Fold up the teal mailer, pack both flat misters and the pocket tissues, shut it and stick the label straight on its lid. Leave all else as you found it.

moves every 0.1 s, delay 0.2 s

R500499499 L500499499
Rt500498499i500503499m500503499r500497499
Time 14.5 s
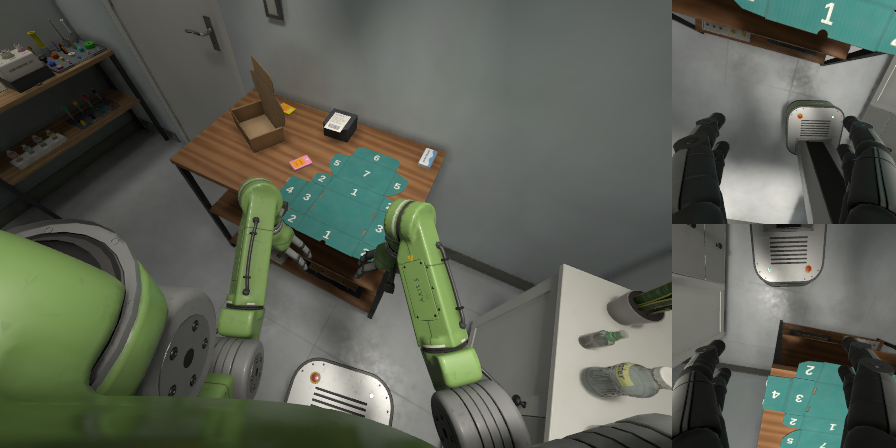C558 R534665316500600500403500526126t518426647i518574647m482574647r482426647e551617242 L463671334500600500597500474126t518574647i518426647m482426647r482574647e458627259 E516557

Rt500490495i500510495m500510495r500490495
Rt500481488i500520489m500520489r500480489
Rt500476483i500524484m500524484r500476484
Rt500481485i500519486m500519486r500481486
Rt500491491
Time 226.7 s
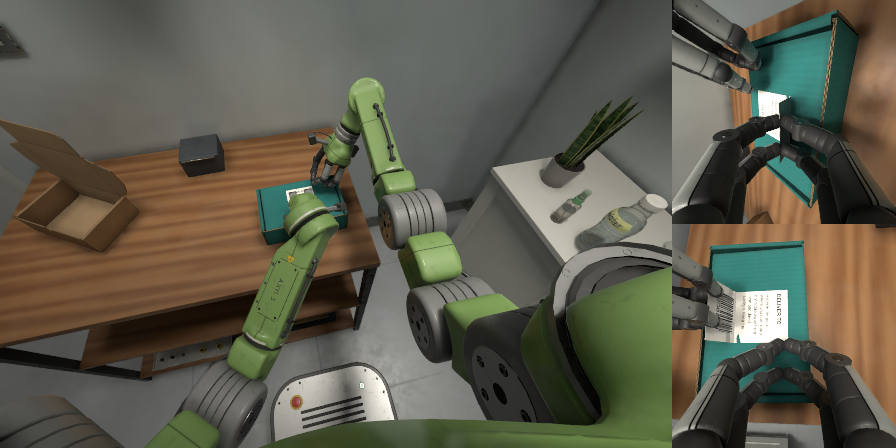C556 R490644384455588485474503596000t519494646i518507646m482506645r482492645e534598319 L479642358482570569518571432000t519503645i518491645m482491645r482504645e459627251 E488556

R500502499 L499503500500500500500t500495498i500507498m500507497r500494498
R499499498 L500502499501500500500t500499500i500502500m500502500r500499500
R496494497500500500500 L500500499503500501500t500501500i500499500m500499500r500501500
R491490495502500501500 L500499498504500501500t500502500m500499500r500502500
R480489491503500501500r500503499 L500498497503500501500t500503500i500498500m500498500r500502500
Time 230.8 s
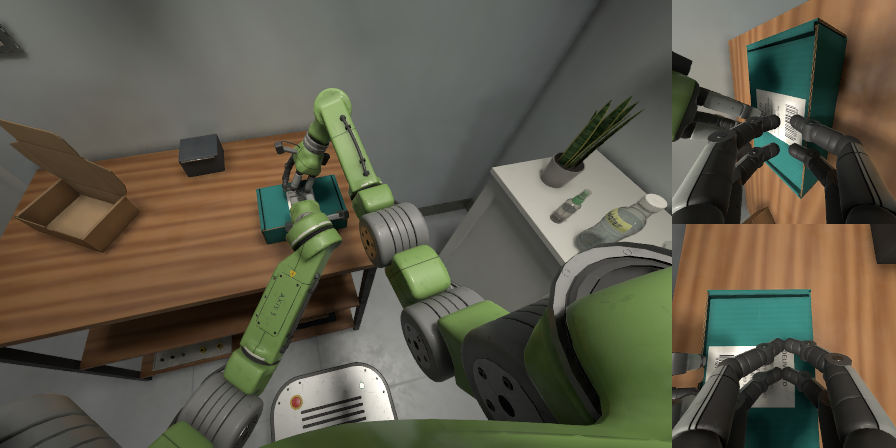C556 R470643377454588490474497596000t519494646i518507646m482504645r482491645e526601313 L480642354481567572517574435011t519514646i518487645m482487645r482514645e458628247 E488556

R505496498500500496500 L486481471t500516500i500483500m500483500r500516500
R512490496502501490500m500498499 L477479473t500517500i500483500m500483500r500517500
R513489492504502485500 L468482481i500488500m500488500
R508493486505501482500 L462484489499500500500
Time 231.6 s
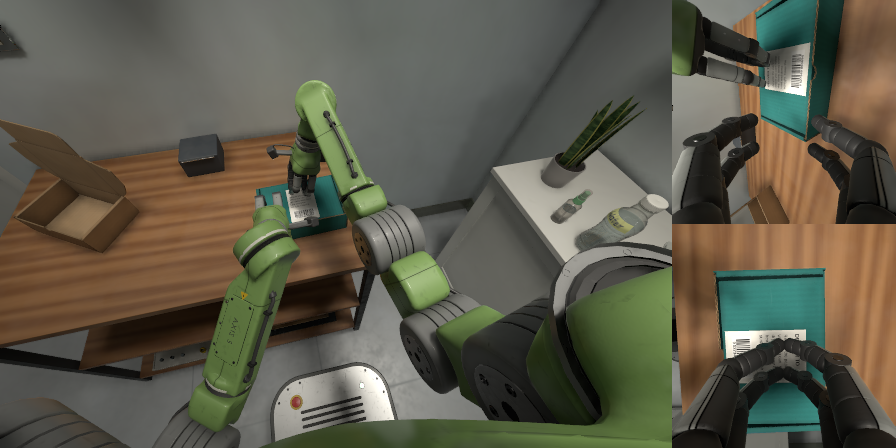C556 R476641372478597496475498597000t519494646i518507646m482505646r482492646e522598307 L463631342482568571517573434059t519538646i518463646m482463647r482537646e452627235 E488556

R502510491502501490500 L457488507497500500500
R501510495 L457488507497499500500
R501509498 L467491506498499500500
R501508499500499500500 L483495502
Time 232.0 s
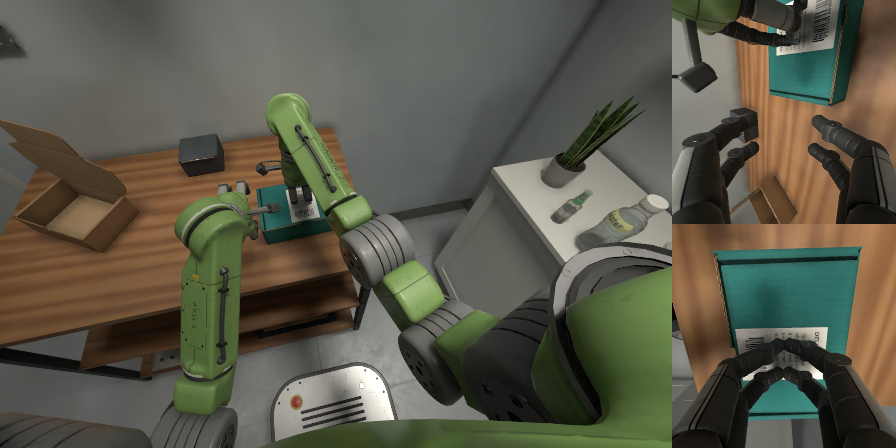C556 R477644367498600501475498597000t519494646i518507646m482505646r482492646e518599303 L445626345483572568518570431060t519538646i518462646m482463647r482538646e452624239 E488556

R501503500
R501499499t500508496i500489495m500489495r500512495 L501499499
R502493497t500514493i500481490m500481490r500520490
R502487494t500515492i500478488m500479488r500522488
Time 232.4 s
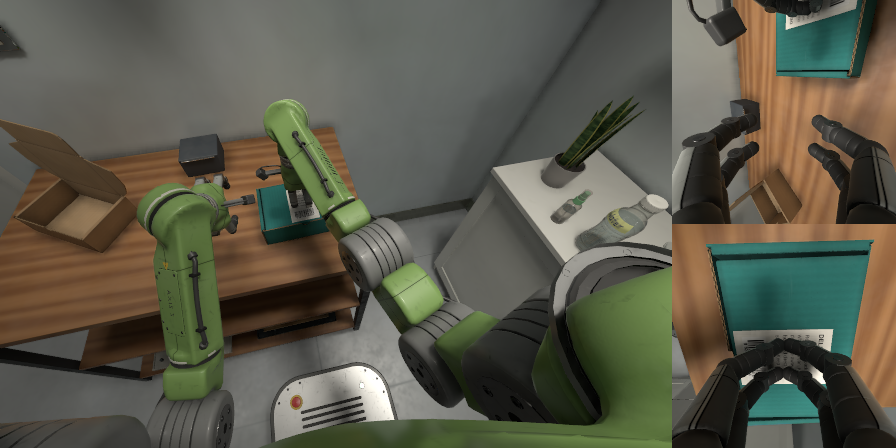C556 R477646367499600502475498597000t519494646i518507646m482505646r482492646e518600302 L436624347483573566518568429060t519538646i518462646m482462647r482538646e451623242 E488556

R503486487r500521489 L501499499500500500500
R505488480
R506495479t500515493r500521489
R505503483e505509489 Le500499501
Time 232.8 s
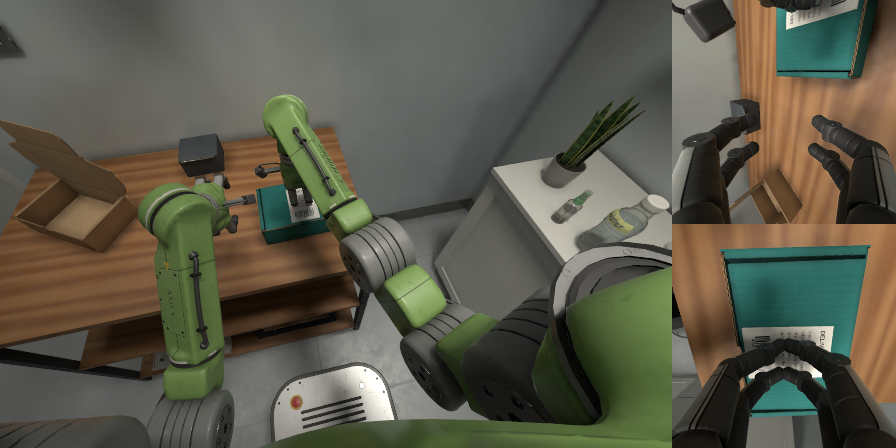C556 R478642364499600502475498597000t519496646i518506646m482504645r482494645e519598300 L436624346483573566518568429060t519538646i518462646m482462647r482538646e451622242 E488556

R503510489
R502513495t500512493i500483491m500484491r500517491
R501512499t500504497i500493497m500494497r500507497
R501511499t500501499i500498499m500499499r500502499
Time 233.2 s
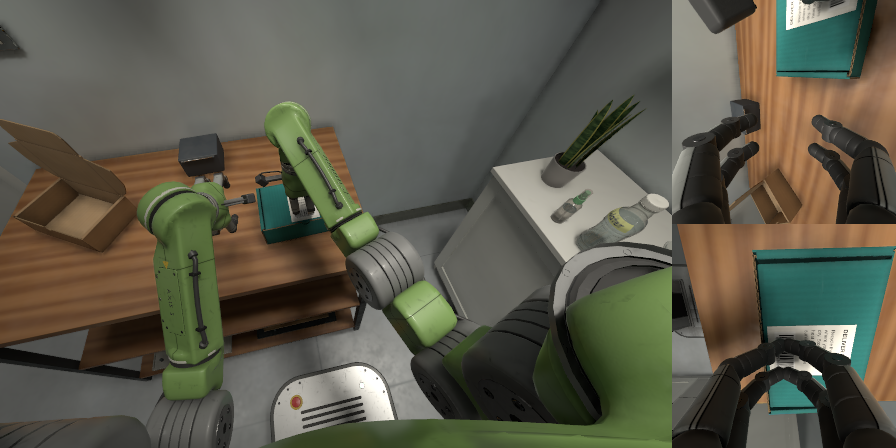C556 R479642358499600502475498597000t519496646i518506646m482504645r482494645e521601295 L436623347483573566518568429060t519538646i518462646m482462647r482538646e451622242 E488556

R500507499t500501499
Rt500504498i500494497m500494497r500506497
R501504499t500510495i500485493m500485493r500515493
Rt500515493i500479489m500479489r500521489
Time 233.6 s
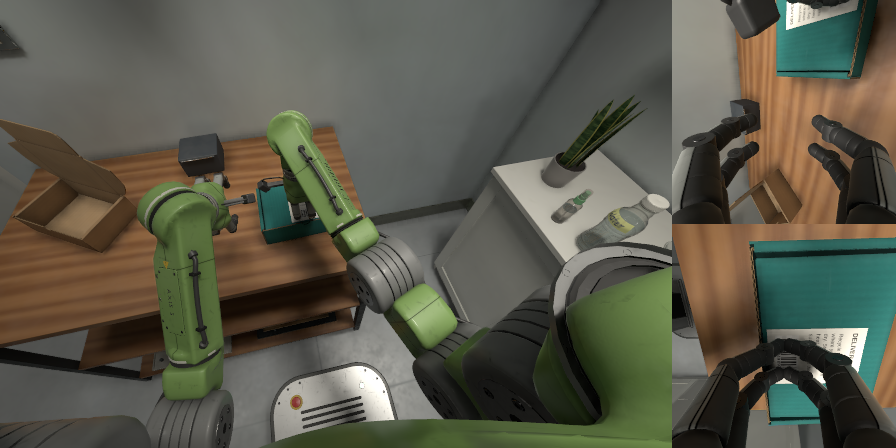C556 R479646358499600502475498597000t518495646i518507646m482506645r482493645e521603295 L436623347483573566518568429060t519538646i518462646m482462647r482538646e451622242 E488556

Ri500479489
R500501499t500510495i500484492m500484492r500516492
R500495499t500493500i500502499m500503499r500497499
R500488500t500476502i500524502m500525502r500476502
R501483500t500471502i500532502m500533502r500469502
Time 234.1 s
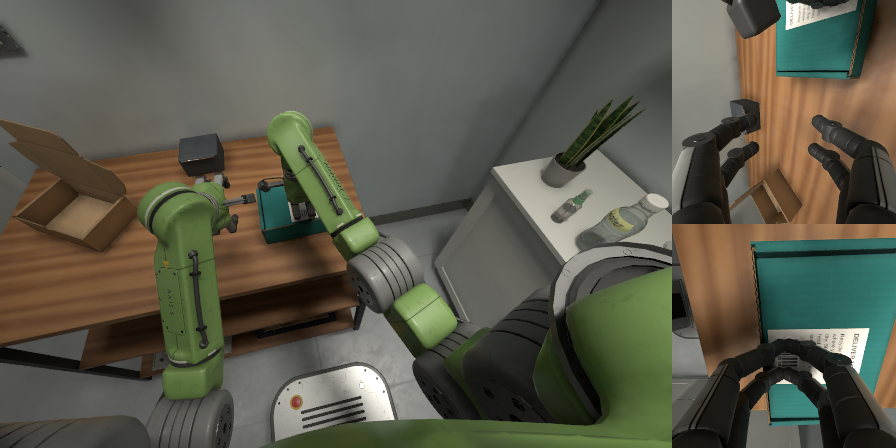C556 R479646358499600502475498597000t518496645i518506645m482504645r482494645e521603295 L436623347483573566518568429060t519538646i518462646m482462647r482538646e451622243 E488556

R508480500t500475501
R520476503r500486500
R531474506501501501500
R536476508502501504500
